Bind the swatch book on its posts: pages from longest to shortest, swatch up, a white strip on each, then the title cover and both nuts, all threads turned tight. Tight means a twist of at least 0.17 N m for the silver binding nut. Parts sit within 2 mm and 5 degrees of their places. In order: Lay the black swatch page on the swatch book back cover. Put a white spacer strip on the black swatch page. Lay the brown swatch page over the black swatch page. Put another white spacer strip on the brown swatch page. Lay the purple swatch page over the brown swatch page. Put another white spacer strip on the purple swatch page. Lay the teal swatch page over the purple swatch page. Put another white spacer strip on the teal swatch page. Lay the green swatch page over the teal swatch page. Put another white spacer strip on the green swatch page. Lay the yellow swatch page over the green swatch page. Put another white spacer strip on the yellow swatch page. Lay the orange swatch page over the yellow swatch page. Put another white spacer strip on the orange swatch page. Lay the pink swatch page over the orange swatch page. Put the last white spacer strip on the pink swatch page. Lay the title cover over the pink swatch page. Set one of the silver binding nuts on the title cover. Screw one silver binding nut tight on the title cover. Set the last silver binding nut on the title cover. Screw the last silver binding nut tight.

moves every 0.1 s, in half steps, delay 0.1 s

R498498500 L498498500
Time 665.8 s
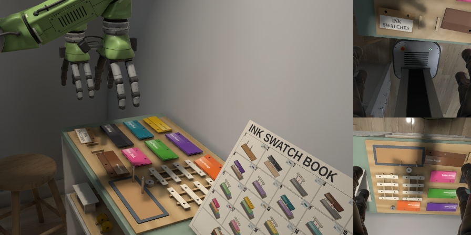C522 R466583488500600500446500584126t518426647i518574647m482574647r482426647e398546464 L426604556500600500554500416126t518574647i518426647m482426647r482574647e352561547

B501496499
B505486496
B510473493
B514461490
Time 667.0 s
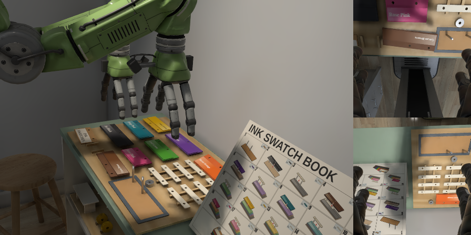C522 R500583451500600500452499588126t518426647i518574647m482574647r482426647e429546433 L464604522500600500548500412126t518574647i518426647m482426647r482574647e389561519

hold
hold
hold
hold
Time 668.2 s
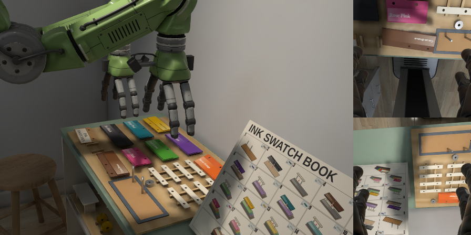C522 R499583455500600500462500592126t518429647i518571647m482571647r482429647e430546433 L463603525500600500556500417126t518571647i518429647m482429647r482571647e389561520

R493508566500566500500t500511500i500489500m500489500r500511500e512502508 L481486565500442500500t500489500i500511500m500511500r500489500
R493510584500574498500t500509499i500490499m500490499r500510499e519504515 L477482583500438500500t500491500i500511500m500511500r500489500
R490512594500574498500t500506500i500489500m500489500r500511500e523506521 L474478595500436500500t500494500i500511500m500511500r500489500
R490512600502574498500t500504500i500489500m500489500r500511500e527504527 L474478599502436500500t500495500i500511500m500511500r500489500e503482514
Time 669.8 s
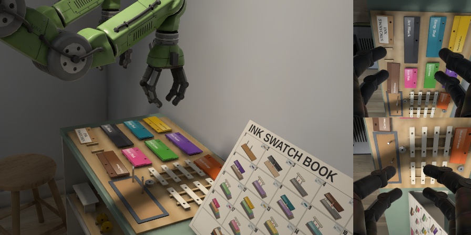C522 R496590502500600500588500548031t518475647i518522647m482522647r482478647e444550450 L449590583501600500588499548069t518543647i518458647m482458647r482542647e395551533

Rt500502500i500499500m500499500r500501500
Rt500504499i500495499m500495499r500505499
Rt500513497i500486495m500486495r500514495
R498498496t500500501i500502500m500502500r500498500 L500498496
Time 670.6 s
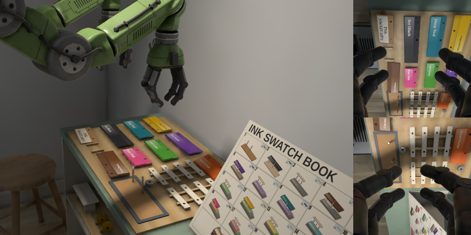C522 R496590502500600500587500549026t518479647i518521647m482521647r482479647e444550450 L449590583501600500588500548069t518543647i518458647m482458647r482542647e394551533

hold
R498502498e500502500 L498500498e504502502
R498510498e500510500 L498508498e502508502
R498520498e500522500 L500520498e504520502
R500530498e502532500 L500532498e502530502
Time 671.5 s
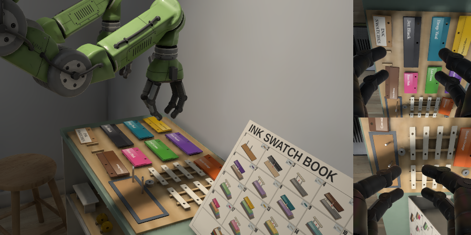C522 R496601502500600500587500549026t518479647i518521647m482521647r482479647e443560449 L449601583501600500588500548069t518543647i518458647m482458647r482542647e394561533

R498538498e502540502 L498540498e502542502
R498540498e502542502 L498540498e502542502
R500542498e502544502 L498542498e502542502
R500544498e502544500 L498542500e502544502
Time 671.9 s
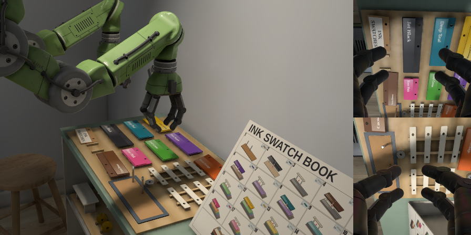C522 R496610502500600500587500549026t518479647i518521647m482521647r482479647e444569449 L449610583501600500588500548069t518543647i518458647m482458647r482542647e394570533

R500544498e500544500 L498542500e502544502
R498542498e500542500 L500540498e502542502
R498538498e502540502 L498538498e502540500
R498538498e502540502 L498540498e502540500
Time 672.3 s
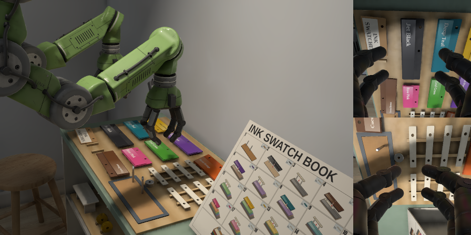C522 R496619502500600500587500549026t518479647i518521647m482521647r482479647e443578449 L449619583501600500588500548069t518543647i518458647m482458647r482542647e394579533

R498538500e502540502 L498538498e502540502
R498540500e502540502 L500538498e502540502
R498538498e502540502 L500538498e502540502
R500540498e500542500 L498542498e502542500
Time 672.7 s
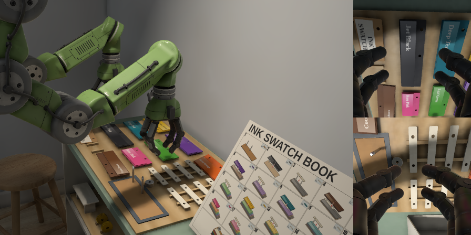C522 R496627502500600500587500549026t518479647i518521647m482521647r482479647e443587449 L449628583501600500588500548069t518543647i518458647m482458647r482542647e394587533

R500540498e502542500 L498540498e502542500
R498540498e502542502 L498540498e502540502
R498540498e500542500 L498540498e502540502
R498536498e502538502 L498536500e502540502
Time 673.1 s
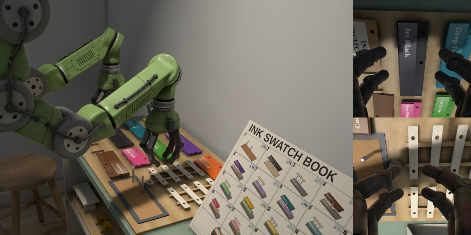C522 R496636502500600500587500549026t518479647i518521647m482521647r482479647e443595449 L449636583501600500588500548069t518543647i518458647m482458647r482542647e394596533

R500528498e504534504 L500526500e504534504
R500516498e504522504 L500514498e504522504
hold
L498500498
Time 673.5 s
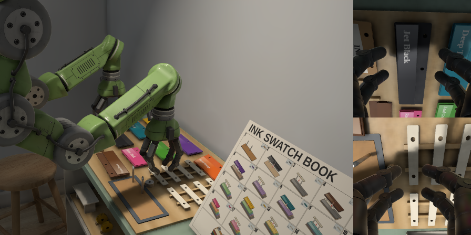C522 R496640502500600500587500549026t518479647i518521647m482521647r482479647e444600450 L449640583501600500588500548069t518543647i518458647m482458647r482542647e394601533

hold
hold
R498500500
R498504500 L500502500
R500510498 L500510498500500502500
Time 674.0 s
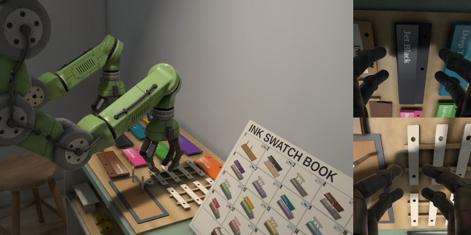C522 R496640502500600500587500549026t518479647i518521647m482521647r482479647e444600450 L449640583501600500588499548069t518543647i518458647m482458647r482542647e394601533

R502518496 L500518498
R502526496 L500524496
R502530498500502500500 L502526496
R500528498 L500528498
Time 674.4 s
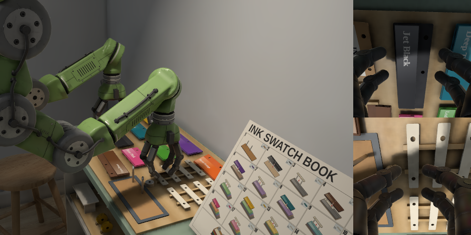C522 R496645501500600500587500548026t518479647i518521647m482521647r482479647e444603449 L449644582500600500588501548069t518543647i518458647m482458647r482542647e394603533

R500526498 L500524498
R498522498 L498520498
R498516498 L498514498
R498508498 L498508500
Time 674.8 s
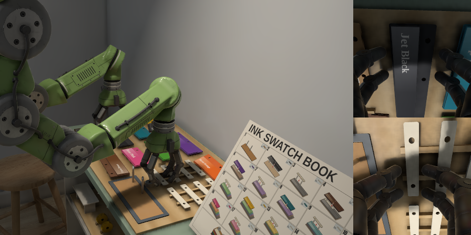C522 R496650501500600500588500548026t518479647i518521647m482521647r482479647e443605449 L449649582500600500588501548069t518543647i518458647m482458647r482542647e394605532

R500506498 L500504498
L500502498
hold
hold
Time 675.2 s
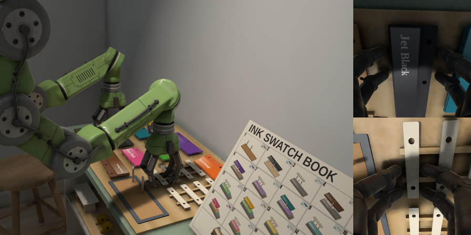C522 R497650502500600500588500548025t518479647i518520646m482520647r482479647e443605449 L449650582500600500587500548069t518543647i518458647m482458647r482542647e394605532

Lt500496500i500504500m500504500r500496500
L498500500t500490500i500510500m500510500r500490500
Rr500501500 Lt500488500i500512500m500512500r500488500
Rt500501500 L500500498t500488500i500512500m500512500r500488500
Ri500502500 L500500498t500499500i500501500m500501500r500496500
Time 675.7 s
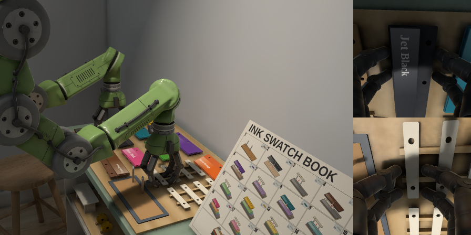C522 R497650502500600500588500548025t518479647i518520646m482520647r482479647e443605449 L449650582500600500587500548054t518535647i518464647m482464647r482535647e394605532

Rm500502500 Lt500494498i500509498m500509498r500493498
R498504498t500503500i500498500m500498500r500503500 Lt500489497i500517496m500517496r500485497
R498502498t500505500i500496500m500495500r500505500 Lt500484496i500523494m500523494r500479495
R498500498 L500498498i500522495
Rt500506500i500495500m500495500r500505500 L498488496i500521495m500521495
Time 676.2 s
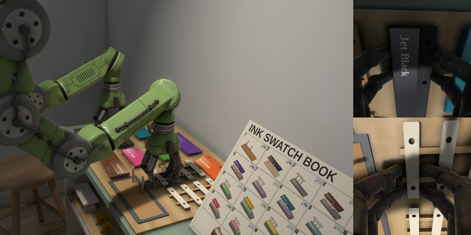C522 R496650501500600500588500548022t518480647i518519646m482518647r482481647e443605449 L449650582500600500587500548052t518534647i518465646m482466646r482534646e394605532

Rt500506499i500496500m500496500r500505500 L498476492
Rt500503499i500498500m500499500r500502500 L493468476
Rt500510496i500487495m500486494r500515494 L488466453
Rt500519491i500473486m500472485r500528485 L481476423
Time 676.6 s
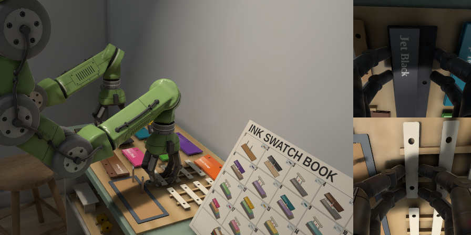C522 R497650502500600500588500548015t518485647i518516647m482515647r482484647e443605449 L448646579500600500588500548052t518534647i518465646m482466646r482534646e392604529

Rt500525486i500464478m500464477r500536477 L480488403
Rt500525486i500465478m500464478r500536478 L482492391
R498498498r500535479 L490486392
R500488498 L504476394
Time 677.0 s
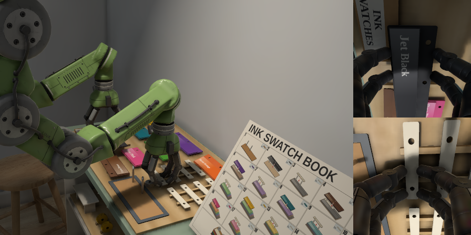C522 R496650501500600500588500548010t518487645i518513645m482513645r482487645e443605449 L445642559500600501588500548052t518534647i518465646m482466646r482534646e381604520

R502478496 L518468399
R509466484 L528466399
R515460467 L534470397
R528466441 L538478397
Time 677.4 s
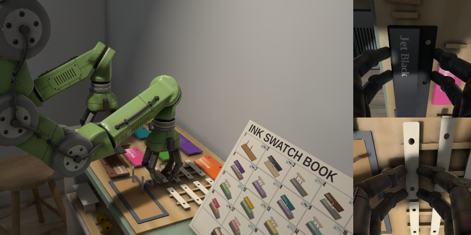C522 R498645499500600500588500548010t518487645i518513645m482513645r482487645e443603448 L449636539500600501588500548052t518534647i518465646m482466646r482534646e380601519

R539476423 L540486397
R543482414 L544494398
R541484416 L546498398
R535488429 L548498400
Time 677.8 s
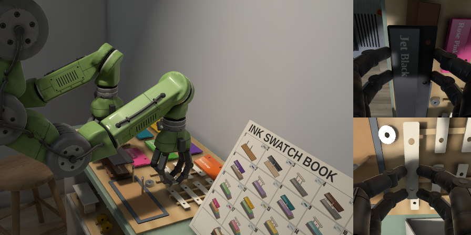C522 R506640484500600501588500548010t518487645i518513645m482513645r482487645e444600443 L457634518499600501588500548052t518534647i518465646m482466646r482534646e387599518

R528490445 L548498400
R517494463 L548500402
R509496478 L546500406
L539500421
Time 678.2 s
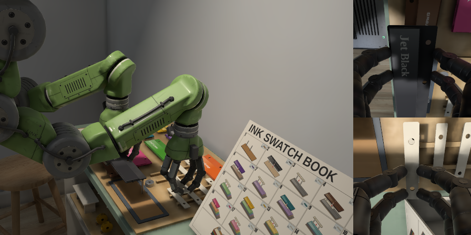C522 R511639473500600500588500548010t518487645i518513645m482513645r482487645e445599441 L467634498499600501588500548052t518534647i518465646m482466646r482534646e399599513

R500498498 L532500437
R498498500 L520502461
L511502478
L502502492
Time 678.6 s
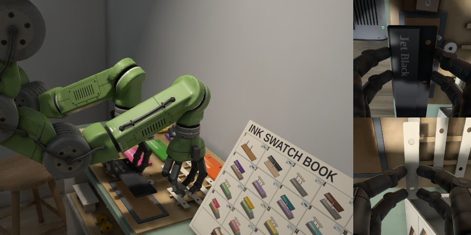C522 R511639472500600500588500548010t518487645i518513645m482513645r482487645e445599441 L473635486499600500588501548052t518534647i518465646m482466646r482534646e405600509

Le492464502
L498498500
hold
hold
hold
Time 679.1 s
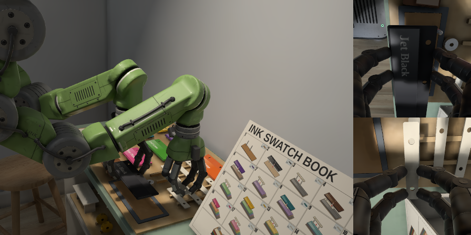C522 R511638473500600500588500548010t518487645i518513645m482513645r482487645e445599441 L474635486500600500588500548052t518534647i518465646m482466646r482534646e406600509

hold
R498498502 L498500502
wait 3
L498500504
L500502506500502500500
L504504510
L506504512e504496502
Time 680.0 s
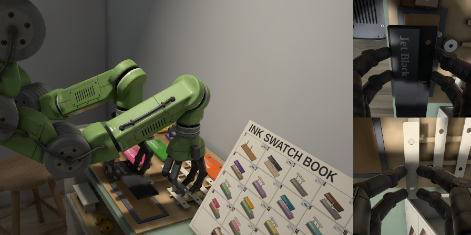C522 R511638473500600500588500548010t518487645i518513645m482513645r482487645e445599441 L474636486499600500588501548052t518534647i518465646m482466646r482534646e406600510

L508504512500502500500e504494504
L506504512e504496504
Re500502500 L504506510e500496504
L504504508
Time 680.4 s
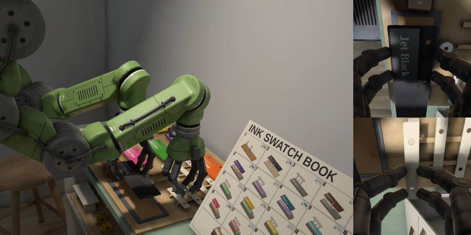C522 R511638473500600500588500548010t518487645i518513645m482513645r482487645e445599441 L475637489499600500588501547052t518534647i518465646m482466646r482534646e406599510

L502504504
L498504502
L498504502
L498504500
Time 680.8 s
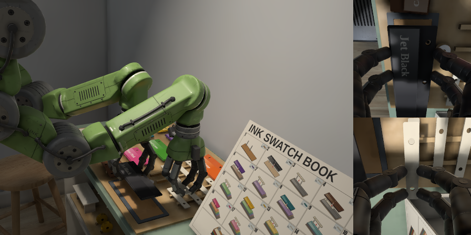C522 R511638473500600500588500548010t518487645i518513645m482513645r482487645e445599441 L476638490499600500588501547052t518534647i518465646m482466646r482534646e406600511

L498502500
hold
hold
L498502500
L500506500
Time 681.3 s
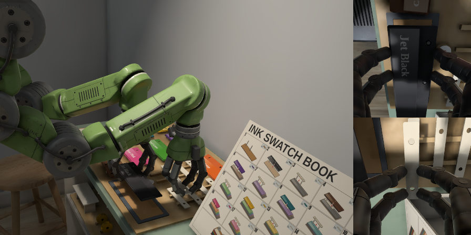C522 R511638473500600500588500548010t518487645i518513645m482513645r482487645e445599441 L476639490499600500588501547052t518534647i518465646m482466646r482534646e406600511

L500510500
L498512500
L496518500
L498522500
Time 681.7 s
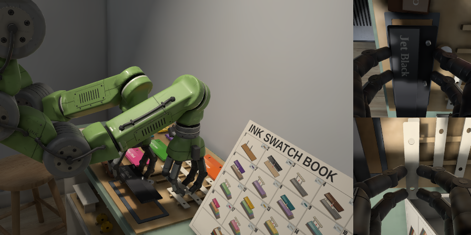C522 R511638473500600500588500548010t518487645i518513645m482513645r482487645e445599441 L476641490499600500588501547052t518534647i518465646m482466646r482534646e406601511

L498524500
L498524502500500498500
L498522502
L498518500
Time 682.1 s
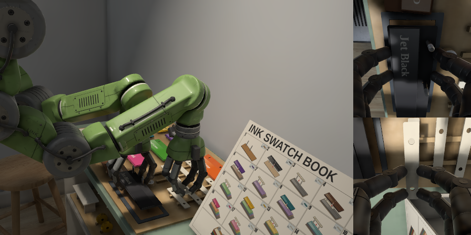C522 R511638473500600500588500548010t518487645i518513645m482513645r482487645e445599441 L476647490499600500588501547052t518534647i518465646m482466646r482534646e405604511

L498512500
L498508500
hold
hold
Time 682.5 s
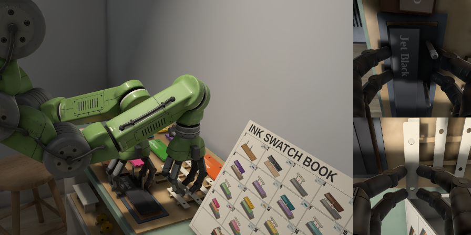C522 R511638473500600500588500548010t518487645i518513645m482513645r482487645e445599441 L476649490500600500588500547052t518534647i518465646m482466646r482534646e405605511

hold
Lt500492498i500511498m500511498r500489498
Lt500501500i500501500m500501500r500499500
Li500499500m500499500r500501500
Lt500501500i500498500m500499500r500501500
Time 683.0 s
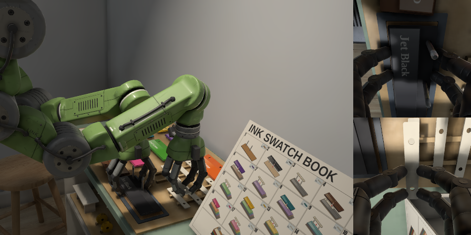C522 R511638473500600500588500548010t518487645i518513645m482513645r482487645e445599441 L476649490500600500588500547055t518536647i518464646m482464647r482536647e404605511

Lt500502500i500498500m500498500r500502500
Lt500503500i500498500m500498500r500502500
Lt500507500i500494500m500493500r500506500
Lt500505500i500495500m500495500
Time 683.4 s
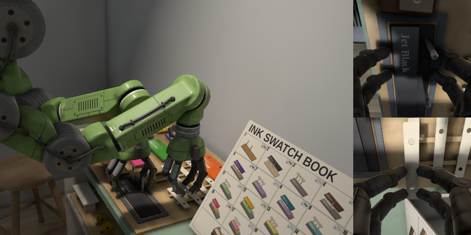C522 R511638473500600500588500548010t518487645i518513645m482513645r482487645e445599441 L476649490500600500588500547062t518539647i518461646m482462647r482538647e404605511

Rt500523487i500465477r500534480
hold
hold
L498494500
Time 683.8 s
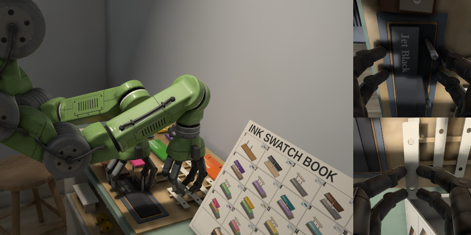C522 R511638473500600500588500548010t518487645i518513645m482513645r482487645e445599441 L476649490500600500588500547068t518542647i518458646m482458646r482542647e404605511

L498488500
L498484500
L496480500
L496474500
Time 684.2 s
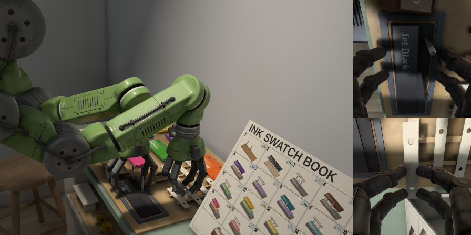C522 R511638473500600500588500548010t518487645i518513645m482513645r482486645e445599441 L476646490500600500588500547068t518542647i518458646m482458646r482542647e405604511

L498470500
L500470500
L498470500
L498470502
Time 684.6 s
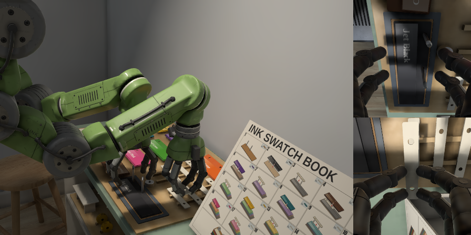C522 R511638473500600500588500548010t518487645i518513645m482513645r482486645e445599441 L476640490500600500588500547068t518542647i518458646m482458646r482542647e406601511

L496468506500494500500
L494466510500486500500
L485472521500464502500
L477482535500432504500
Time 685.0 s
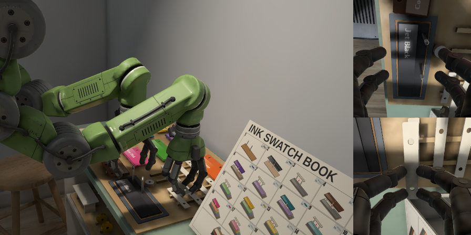C522 R511638473500600500588500548010t518487645i518513645m482513645r482486645e445599441 L475634492500600500582500557068t518542647i518458646m482458646r482542647e405598511

R494496504 L472492547500410504500
R488494508 L472496551500402502500
R477488513 L470500553500402504500
R465484521 L468502551500404504500
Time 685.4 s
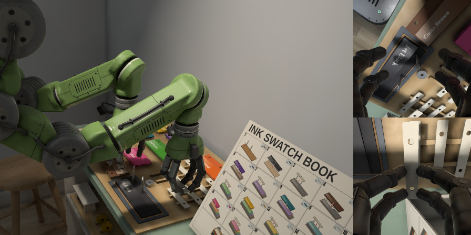C522 R509638474500600500588500548010t518487645i518513645m482513645r482486645e444599441 L469633502498600498528502596068t518542647i518458646m482458646r482542647e399597515

R453480530 L468504551500404504500
R440482538 L470506551500404502500
R432488541 L472508551500404502500
R430494543 L470510549500402504500
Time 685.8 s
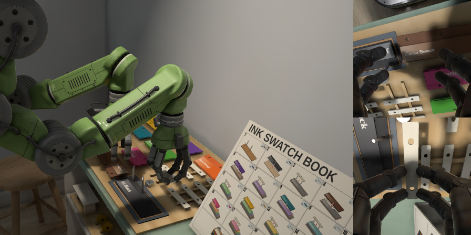C522 R498634481501600500588500548010t518487645i518513645m482513645r482486645e438598440 L463634513499600496460503592068t518542647i518458646m482458646r482542647e392599518

R436500540 L470510549500402504500
R449502532 L470510549500402502500
R465506521 L470510549500404502500
R480506511 L470510549500404504500
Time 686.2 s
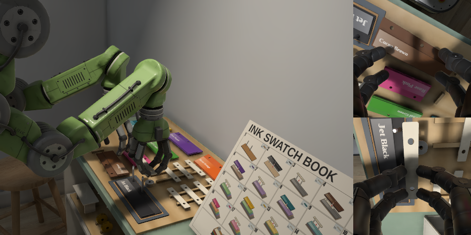C522 R487635488500600499588500548010t518487645i518513645m482513645r482486645e434599440 L458636523500600494410503544068t518542647i518458646m482458646r482542647e386601519

R490506506 L474510543500404504500
L479508535500402502500
L483504525500414502500
L489502516500432502500
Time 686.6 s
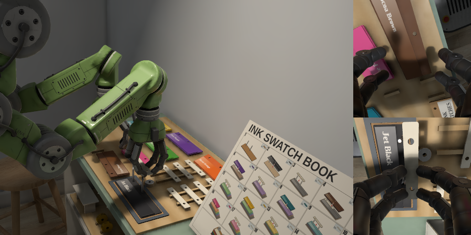C522 R486636489500600500588500548010t518487645i518513645m482513645r482486645e434600440 L453638531502600494402501478068t518542647i518458646m482458646r482542647e382604519

L494500508500456502500
L496500502
L498500500500496500500
Ri500466479
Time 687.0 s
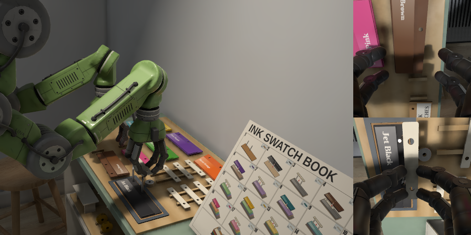C522 R486636489500600500588500548010t518487645i518513645m482513645r482486645e434600440 L453638532503600494409500459068t518542647i518458646m482458646r482542647e382605519

hold
R496500498
R494502496
R490504494500498500500
R488504494
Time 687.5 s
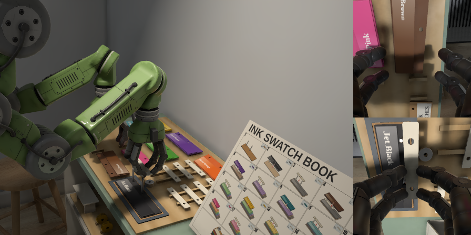C522 R485636489500600500588500548010t518487645i518513645m482513645r482487645e433600439 L453638532503600494409500459068t518542647i518458646m482458646r482542647e382605519

R486506493e488500490
R488508494e488498490
R492508496e490498492
R496506498e494498494
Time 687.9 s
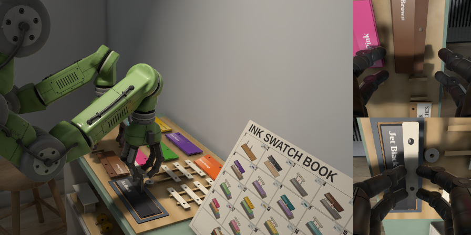C522 R483638488500600500587500549010t518487645i518513645m482513645r482486645e431600437 L453638532502600494409500459068t518542647i518458646m482458646r482542647e382604519

R498506498e496498496
R498506498e496498496
R498504500e498500498
Re498500498
